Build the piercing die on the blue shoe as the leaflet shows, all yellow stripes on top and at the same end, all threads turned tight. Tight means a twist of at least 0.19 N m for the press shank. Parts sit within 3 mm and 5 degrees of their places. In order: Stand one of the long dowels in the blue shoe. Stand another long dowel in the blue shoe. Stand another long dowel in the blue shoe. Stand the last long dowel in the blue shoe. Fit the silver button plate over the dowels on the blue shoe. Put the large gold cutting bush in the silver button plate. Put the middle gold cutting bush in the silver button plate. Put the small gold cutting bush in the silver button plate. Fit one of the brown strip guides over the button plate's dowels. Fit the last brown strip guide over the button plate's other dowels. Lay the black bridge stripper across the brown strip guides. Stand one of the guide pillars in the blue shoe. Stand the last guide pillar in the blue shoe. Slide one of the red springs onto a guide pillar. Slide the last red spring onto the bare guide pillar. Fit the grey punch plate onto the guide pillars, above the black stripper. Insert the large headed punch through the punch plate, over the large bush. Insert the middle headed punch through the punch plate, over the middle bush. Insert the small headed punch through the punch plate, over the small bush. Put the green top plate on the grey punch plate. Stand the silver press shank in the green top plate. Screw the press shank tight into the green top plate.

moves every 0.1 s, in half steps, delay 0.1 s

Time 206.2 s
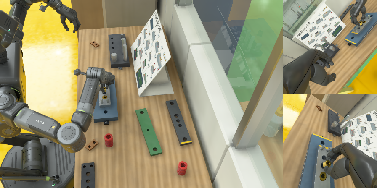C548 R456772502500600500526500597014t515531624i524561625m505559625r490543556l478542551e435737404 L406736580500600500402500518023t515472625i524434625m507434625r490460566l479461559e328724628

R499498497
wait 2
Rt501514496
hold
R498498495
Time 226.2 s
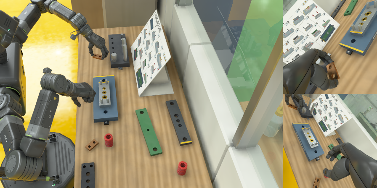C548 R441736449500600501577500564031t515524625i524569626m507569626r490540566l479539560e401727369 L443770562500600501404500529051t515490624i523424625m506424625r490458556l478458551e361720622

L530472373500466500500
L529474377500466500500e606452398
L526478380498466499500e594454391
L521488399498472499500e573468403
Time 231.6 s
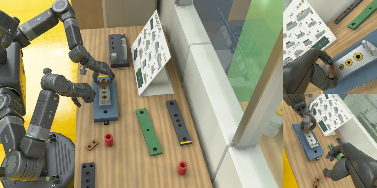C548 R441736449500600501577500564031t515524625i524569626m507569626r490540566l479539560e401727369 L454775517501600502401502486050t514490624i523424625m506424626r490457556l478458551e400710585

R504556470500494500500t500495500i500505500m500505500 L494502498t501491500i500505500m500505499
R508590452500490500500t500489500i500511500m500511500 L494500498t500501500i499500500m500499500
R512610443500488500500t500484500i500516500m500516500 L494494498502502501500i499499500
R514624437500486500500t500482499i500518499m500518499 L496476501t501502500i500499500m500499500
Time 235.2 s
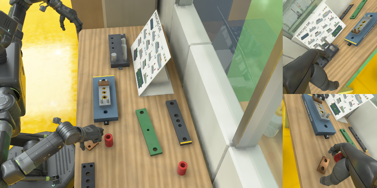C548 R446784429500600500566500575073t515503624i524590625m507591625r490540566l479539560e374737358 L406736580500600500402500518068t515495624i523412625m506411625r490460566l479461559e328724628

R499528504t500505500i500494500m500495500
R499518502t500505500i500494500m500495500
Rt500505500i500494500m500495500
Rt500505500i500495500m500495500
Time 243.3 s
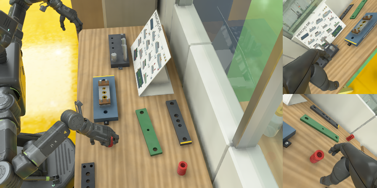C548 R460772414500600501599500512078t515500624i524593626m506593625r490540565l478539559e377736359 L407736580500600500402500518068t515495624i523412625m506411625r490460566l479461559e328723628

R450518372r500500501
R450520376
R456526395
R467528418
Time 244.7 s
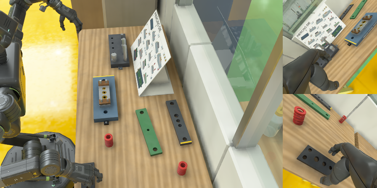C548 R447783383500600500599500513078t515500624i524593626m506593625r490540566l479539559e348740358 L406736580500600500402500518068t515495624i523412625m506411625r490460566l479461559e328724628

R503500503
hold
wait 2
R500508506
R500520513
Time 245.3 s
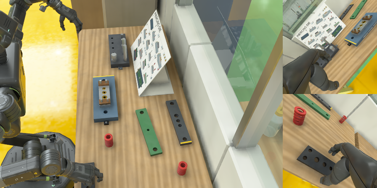C548 R447783383500600500599500513078t515500624i524593626m506593625r490540566l479539559e349740358 L406736580500600500402500518068t515495624i523412625m506411625r490460566l479461559e328724628

R499526510
R501524504
R501514503
hold
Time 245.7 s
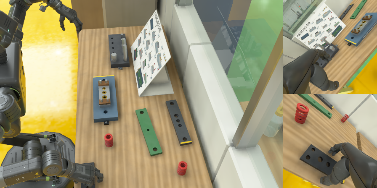C548 R447788384500600500599500513078t515500624i524593626m506593625r490540566l479539559e349739358 L406736580500600500402500518068t515495624i523412625m506411625r490460566l479461559e328724628

hold
hold
Rt500505500i500496500m500495500
hold
Ri500496500m500495500
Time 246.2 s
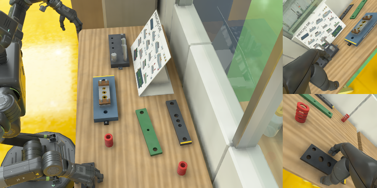C548 R447788385500600500599500513072t515504624i524591626m506590625r490540566l479539559e349739358 L406736580500600500402500518068t515495624i523412625m506411625r490460566l479461559e328724628

Rt500504500i500496500m500495500
Rt500504500i500496500m500495500
Rt500504500i500496500m500495500
Rt500504500i500495500m500495500
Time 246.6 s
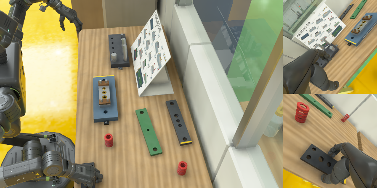C548 R447788385500600500599500513062t515508624i524586626m506584625r490540566l479539559e349739358 L406736580500600500402500518068t515495624i523412625m506411625r490460566l479461559e328724628

Rt500504500m500495500
Rt500504500i500495500m500495500
Rt500504500i500495500m500498500
Rt500504500i500495500m500500499
Rt500501500i500499500m500499500
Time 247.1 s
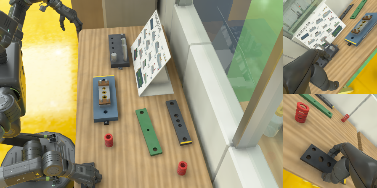C548 R447788385500600500599500513054t515512625i524580626m506581625r490540566l479539559e349739358 L406736580500600500402500518068t515495624i523412625m506411625r490460566l479461559e328724628

Rt501517498i499492499m500490498r500500498l500500499
Rt503534492i499484497m500482495r500500497l501500497
Rt504545485i498477495m499477492
Rt504544486m499478493r500500497
Rt504545485i498476495m499476493r500500497l501500498
Rl500500498
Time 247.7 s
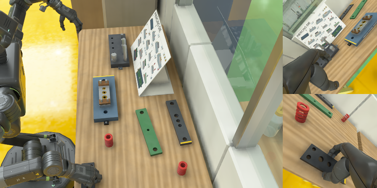C548 R447788385500600500599500513050t515515624i523579625m506579625r490540562l479539557e349739358 L406736580500600500402500518068t515495624i523412625m506411625r490460566l479461559e328724628

Rr500500497l500500498
Rr500500497l500500498
hold
R499494502m499476492r500501498l500501498
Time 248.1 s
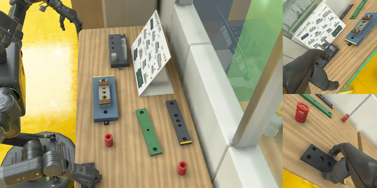C548 R447788385500600500599500513050t515515625i524579625m506579625r491540559l479540554e349739358 L406736580500600500402500518068t515495624i523412625m506411625r490460566l479461559e328724628

R499476504500496500500
R499452510500488500500
R496432535499468497500t505545484r499501499l500501499e509506499
R491422562499446497500e524510498 Le496496501
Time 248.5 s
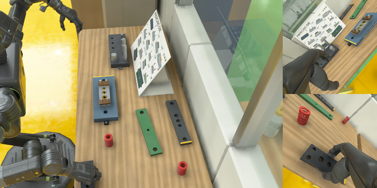C548 R446781387500600500597500522050t515514625i523579625m506579625r490541558l479541552e349739358 L407736579500600500402500518068t515495624i523412625m506411625r490460566l479461559e328724628

R485434590500428500500e540510495
R482452604500420500500t504545484r500501499l500501499
R481472612499416502500
R480476616500414500500
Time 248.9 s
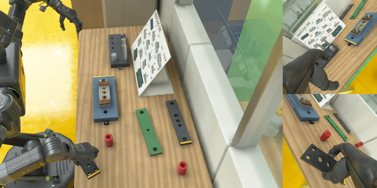C548 R443772406500600499572501569049t515514625i523579625m506579625r490542556l478542551e359740357 L406736580500600500402500518068t515495624i523412625m506411625r490460566l479461559e328723628

R481478614502416501500
R481480614502416501500
R486480616500416500500
R490480617499416502500
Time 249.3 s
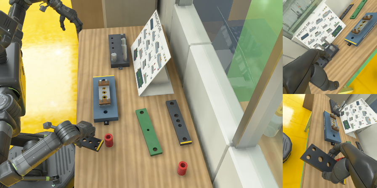C548 R439769429501600499521501598049t515514625i523579625m506579625r490542556l478542551e378737359 L407736580500600500402500518068t515495624i523412625m506411625r490460566l479461559e328723628

R498480618499414502500
R505480616502414501500e648474567
R515480614502418501500e642472584
R522480612500418500500e640470607
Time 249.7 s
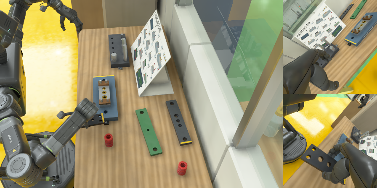C548 R441766453500600499461501592049t515514625i523579625m506579625r490542556l478542551e408732372 L407737580500600500402500518068t515495624i523412625m506411625r490460566l479461559e328723628

R526480613500416500500e635478628
R530480613500416500500e619482642
R532480609500418500500e600482654
R532480609500416500500e583484667
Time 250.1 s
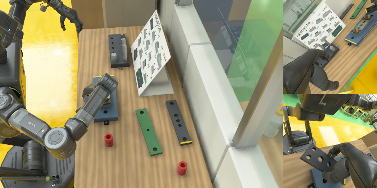C548 R447763476500600499416500554049t515514625i523579625m506579625r490542556l478542551e433728401 L407737580500600500402500518068t515495624i523412625m506411625r490460566l479461559e328723628

R529484604500420500500e561488668
R529488597501426498500e540488663
R524496581501436498500e520486641
R517502559501450498500e506478610
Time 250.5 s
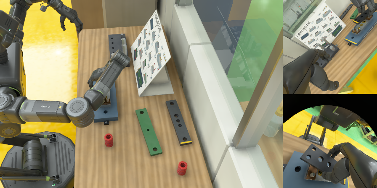C548 R453762496499600500400499505049t515514625i523579625m506579625r490542556l478542551e442726433 L407737580500600500402500518068t515495624i523412625m506411625r490460566l479461559e328723628

R511512536501468498500e499484570
R507516517501480498500t503545484r500501499e498490542
R503510503e500498517
R501500498e500496506
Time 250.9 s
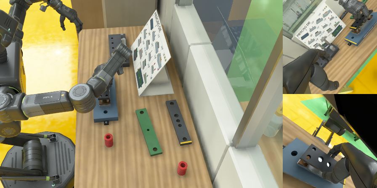C548 R455766501499600500401499488049t515514625i523579625m506579625r490543556l478542551e442724443 L407737580500600500402500518068t515495624i523412625m506411625r490460566l479461559e328723628

R499494497501500498500e499494502
hold
hold
R496494499
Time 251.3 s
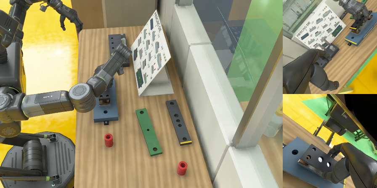C548 R455766501500600500401500488049t515514625i523579625m506579625r490543556l478542551e442723443 L407737580500600500402500518068t515495624i523412625m506411625r490460566l479461559e327723628

R496498499498500499500
R495500496
R497500497
R497500497
R499502497
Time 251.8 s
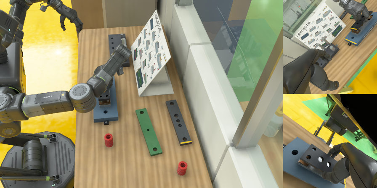C548 R455767501500600499401500488049t515514625i523579625m506579625r490543556l478542551e442724443 L407737580500600500402500518068t515495624i523412625m506411625r490460566l479461559e327723628

R499504497
R499504497
R497504497
R497506497
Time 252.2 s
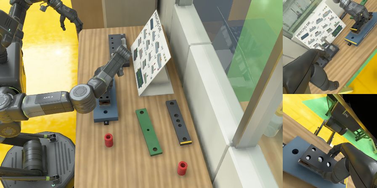C548 R455769501500600499401500488049t515514625i523579625m506579625r490543556l478542551e442725443 L407737580500600500402500518068t515495624i523412625m506411625r490460566l479461559e327723628

R498506499
R498504499
R498504499
R497504497
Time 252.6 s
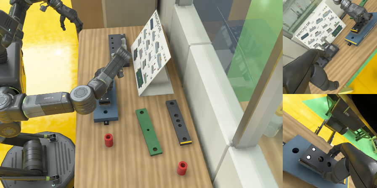C548 R455772501500600499401500488049t514514625i524579625m506579625r490543556l478542551e442727443 L407737580500600500402500518068t515495624i523412625m506411625r490460566l479461559e327723628

R497502497
hold
hold
R499494497
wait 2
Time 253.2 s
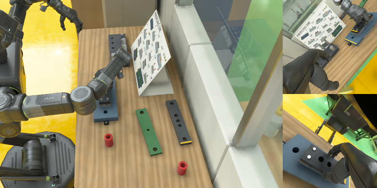C548 R455773501500600499401500488049t514514625i524579625m506579625r490543556l478542551e443727442 L407737580500600500402500518068t515495624i523412625m506411625r490460566l479461559e327723628

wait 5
R499500497t502533492i499483497m500483496 L527500495500502500500t500496500i501503500m500503500
R499498497t500510499i500495499m500495499 L561502490t500490500i501509500m500509500
R498480495500506500500t500499500i500501500m500501500 L597508483502504501500t500487500i500512500m500512500
R497458490500514500500t500499500i500502500m500501500 L619510481t500498500i500501500m500501500
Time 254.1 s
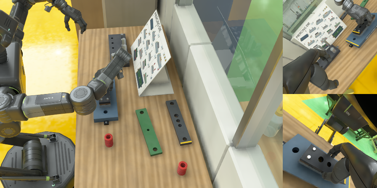C548 R455772501500600499401500489052t514512625i524579625m506580626r490543556l478542551e442727442 L418738579499600500402499519053t515487624i524420625m506419625r490460566l479461559e337719627

R493446476502532501500t500499500i500502500m500502500 L633510479501504498500t500492500i499503500m500503500r500500499l500500499e604462475
R490454462502550501500t500494500i500506500m500505500r500498502l500499502 L635508478501504498500t500498500i500503500m500504500r500500501l500500501e604468469
R486458450500566500500t501491500i500510500m500510500r500499503l500499503 L638508477501504498500m500505500r500500501e610474460
R486460444500576500500i500509500m500509500r500498507l501498506 L637510478501504498500t500499500i500501500m500501500r500500501e610486454
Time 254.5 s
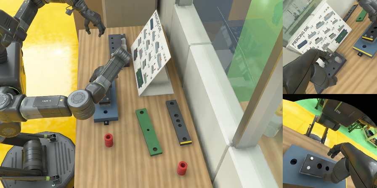C548 R453763495501600499402501521062t514508625i524585625m506584625r490541557l478541552e441723428 L446740575499600500403498522044t515482624i524424625m506423625r490460566l479461560e359712621

R483462441502582501500t501496500i500504500m500505500r500499506l500499503 L636512480499504496500t501490499i500504499m500503499r500500498l500500499e603490447
R482462438502584501500i500499500m500500499r500499503l501498504e456482374 L631516483499504496500t500499500i500501500m500501500r500500499l501500500
R482462436502584501500t500501500m500499500r500500502l501499503 L610518484t500495500i500504500m500504500l500500499
R482462438502586501500i500499500m500499500r500500502l501499503 L585522488501502498500t499505501i500499501m500500501r500500501l500500501
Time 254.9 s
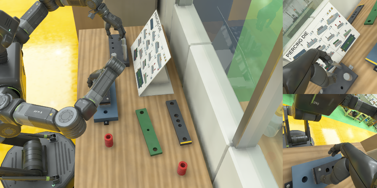C548 R451756485500600499424501566070t515504625i524589625m506589625r490540563l478539557e436720409 L469743572499600500403499525037t515478624i524426625m506425625r490460565l479461559e374711612

R482464438501586503500 L551526493501502498500t500503500i500499500
R482464438499586502500r500500502l500500501e424494403 L526526499
R481464440500584500500r500500502e421496413 L508516501l501500500
R481464440500584500500e419498423 Lt500501500
